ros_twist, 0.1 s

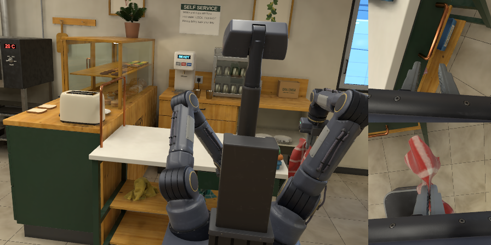R 386 -299 1029, 26 0 -96, -2 -100 0, 3. L 538 17 774, 71 -14 -69, -70 -28 -66, 30. Base. Camera -951 80 1452, 96 11 -27, 13 -99 6

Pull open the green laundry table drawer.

right_twist: {linear: {x: -0.007, y: -0.088, z: 0.001}, angular: {x: 0.00, y: 0.00, z: 0.00}}
right_gripper: {position: 0.005}
left_twist: {linear: {x: 0.065, y: -0.104, z: -0.068}, angular: {x: 0.34, y: -0.15, z: -0.54}}
left_gripper: {position: 0.030}
cmd_vel: {linear: {x: 0.000, y: 0.000}, angular: {z: 0.00}}
